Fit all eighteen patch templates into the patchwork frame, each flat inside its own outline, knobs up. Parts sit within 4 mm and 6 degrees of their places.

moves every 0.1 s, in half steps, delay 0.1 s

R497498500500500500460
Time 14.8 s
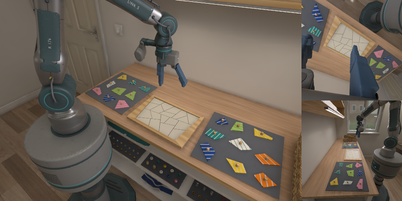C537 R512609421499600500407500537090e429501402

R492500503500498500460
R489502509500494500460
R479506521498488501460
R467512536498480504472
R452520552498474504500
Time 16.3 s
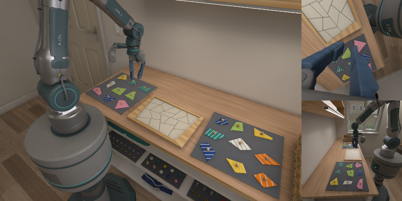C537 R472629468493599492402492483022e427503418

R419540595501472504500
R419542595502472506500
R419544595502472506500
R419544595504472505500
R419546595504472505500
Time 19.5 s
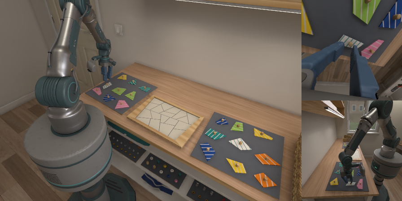C537 R416671528492599486448484416022e415535474

R500532487
R501524494
R502518499
R502518499
R502514499
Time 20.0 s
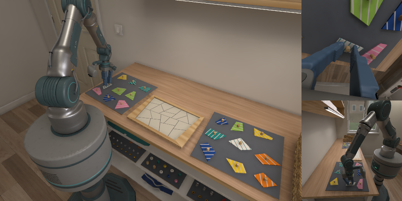C537 R416679526491599487448484416022e415538477

R500508497
R500502497
R500500497500500500487
hold
hold
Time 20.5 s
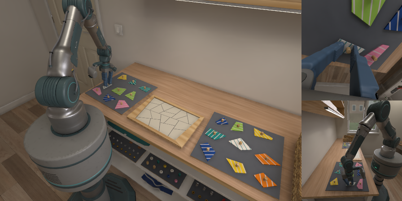C537 R416680526492599487448484416014e415539478

hold
R499502496
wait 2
R499492496
R501482494
R510464490500504500500
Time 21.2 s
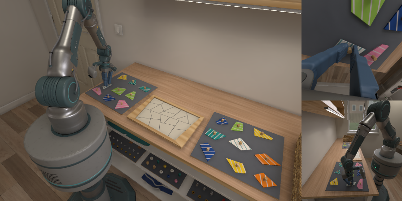C537 R416679526492599487448484416012e415539478

R524450479500510500500
R549450462500520500500
R573462447500530500500
R593480431500536500500
R604492422500538500500
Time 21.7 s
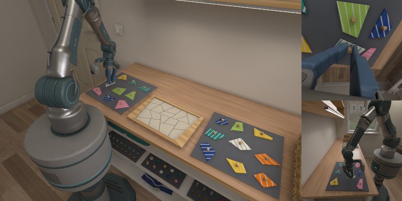C537 R430669516489599489433484428012e424529467

R609498416500538500500
R611498417499538498500
R611498417497538500500
R609498419499538498500
R611498417499538498500
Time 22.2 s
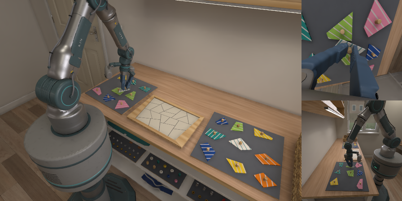C537 R458669496485599493412484454012e442525456

R611498417499538498500
R611498417499538498500
R608498417499536498500
R608498417499536498500
R609500419499538498500
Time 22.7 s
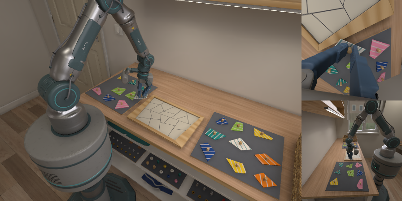C537 R486669475483599499402483486012e458525442

R610500420499538498500
R607498420499538498500
R601498425499538498500
R592500432498538497500
R574506445498532497500
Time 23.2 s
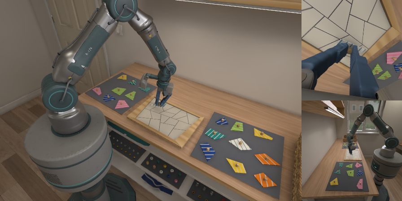C537 R513670456483599504403483520012e472529428

R557510459499524498500
R533514474499514498500
R516512488499508498500
R503508498
hold
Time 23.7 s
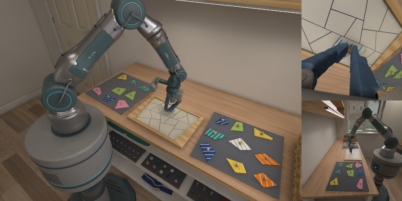C537 R521673450484599506407483532012e478532425

hold
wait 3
R494496499
hold
hold
hold
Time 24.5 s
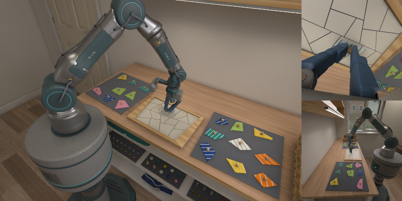C537 R521673450485599505407484532012e478532425

R504508505
R507518510
R506522508
R500518503
R497514500
R496512498
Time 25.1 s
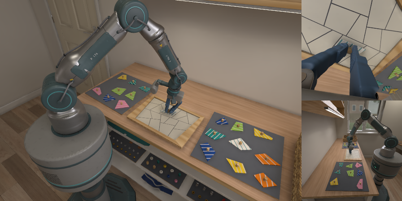C537 R523678451485599505407484532012e480536427

R497508500
R499504498
R497502500
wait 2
R497494500
R497484500502502499500
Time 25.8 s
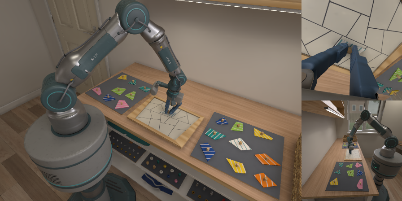C537 R523679451485599505407484532012e481537427

R497476500505502494500
R498474497507500490500
R498478497507500492500
R499482498505500496500
R500490500503500498500
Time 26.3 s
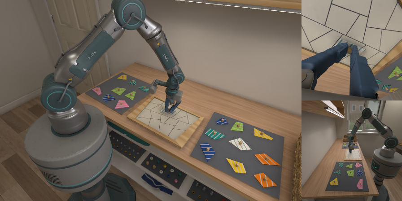C537 R522675451490599510406487532012e477532424

hold
hold
hold
R490502493493500508500
R485508487490498513500
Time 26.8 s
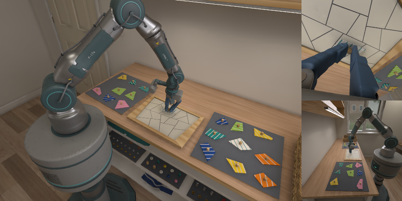C537 R523674451490599510406487532012e477532424

R487514490490498510500
R494516495
R497514500
R499510498
R499508498
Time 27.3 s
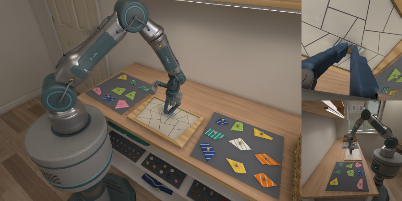C537 R521678450484599505407483532012e480536426

R497506500
hold
hold
R497500500500500500505
hold
hold
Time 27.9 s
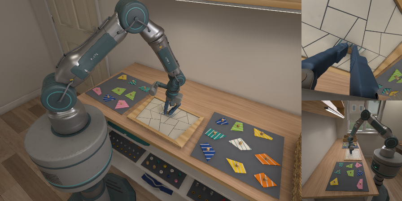C537 R521679450484599505407484532013e481536426

hold
R496494498
R494486499
R491470502
R486452505
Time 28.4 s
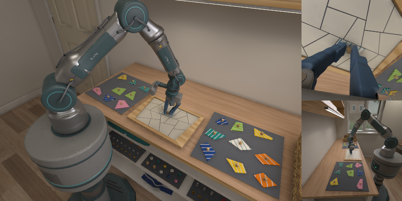C537 R521678450484599505407484532017e480536426

R469446516500500500505
R437452533
R409468550
R394484559500502500500
R389496563
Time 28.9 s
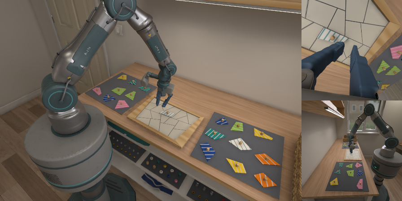C537 R507668458485599504407484532022e469526428

R388498564501502502500
R388498564
R386498562503502500500
R386498562
R386498562501502502500
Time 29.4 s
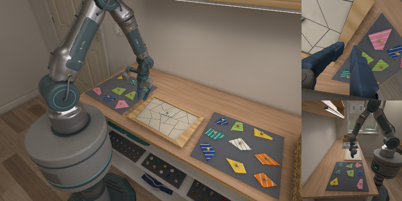C537 R479668474486599505407485534022e455520438

R388498564501502502500
R386498565502504503500
R386498565
R386498565
R388498564501502502500
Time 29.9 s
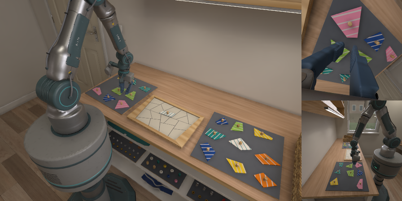C537 R447668491485599505408485536022e436518450

R388498564
R386496565501502502500
R386496565
R391498561502502503500
R398500558
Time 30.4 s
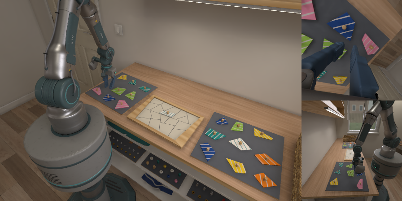C537 R421668506486599505408485537022e422519457

R411504551501502502500
R429510542501502502500
R450514531
R472516516
R488510507
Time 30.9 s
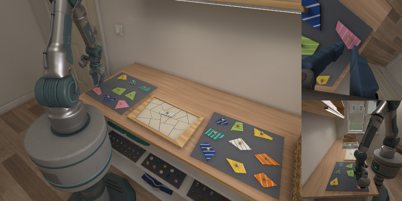C537 R402671517486599505409485539022e409524465

R497504500
hold
hold
hold
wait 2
R503498498
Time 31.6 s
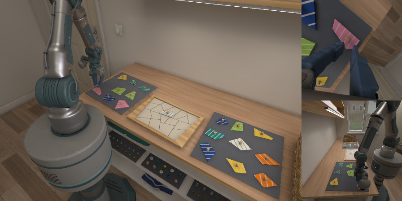C537 R402672517485599506409484538022e409525465

hold
hold
hold
R501496489
R500498480500502500500
R498508471
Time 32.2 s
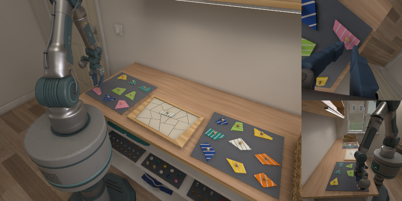C537 R402672516485599506409484539022e410524465

R497518470
R499524478
R500522490
R500520497
R502518499
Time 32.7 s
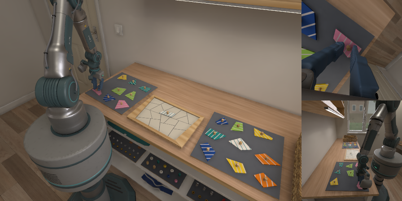C537 R402677512485599506409484539022e409526467

R500514497
R500510497
hold
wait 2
R502500499502500499488
hold
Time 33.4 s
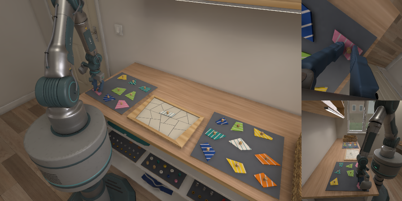C537 R401680512485599506409484539022e409529469

hold
hold
hold
hold
R500490497500500500497
R503480498
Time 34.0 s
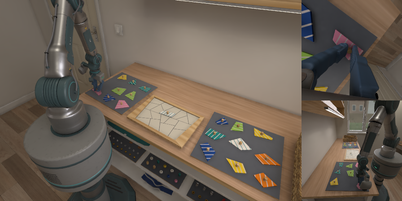C537 R402680512486599506409484539012e409528469

R512462493500504500500
R526450485500510500500
R554452471500520500500
R583464461500528500500
R606480451500532500500
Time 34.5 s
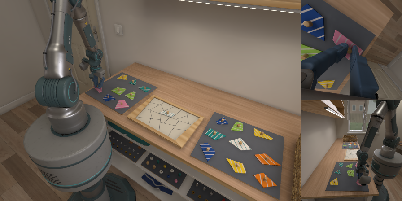C537 R409671508486599508414484548012e415520460

R617492445500534500500
R620498443500536500500
R622500442499538498500
R622500442499538498500
R623500443500536497500
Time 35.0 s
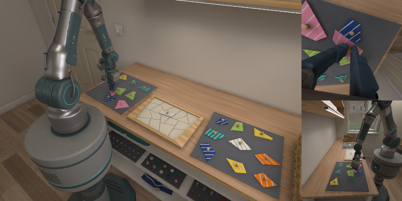C537 R436669497488599512431483570012e429518453

R622500442500536497500
R622500442499538498500
R622500442499538498500
R622500442498536497500
R622498442498536497500
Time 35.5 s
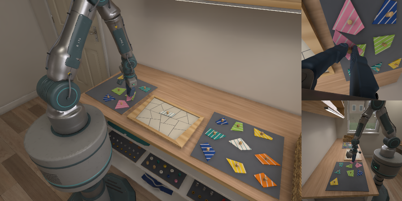C537 R470669481493599516460483590012e449518440

R620498443499536498500
R620500443499538498500
R621500444499538498500
R620498443499536498500
R620498443500536497500
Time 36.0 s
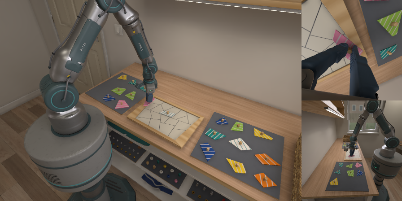C537 R501669467497599517491483598012e464523430

R620498443499536496500
R618498444499538498500
R614500448499538498500
R603502451499536498500
R583510461499530498500
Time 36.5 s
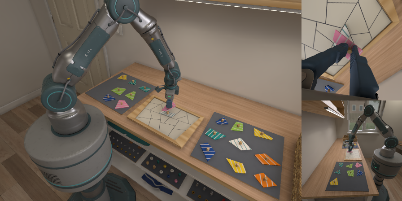C537 R531669454503599516523483596012e476530422

R561514471500524497500
R535518483500514497500
R515516491
R503510498499502498500
hold
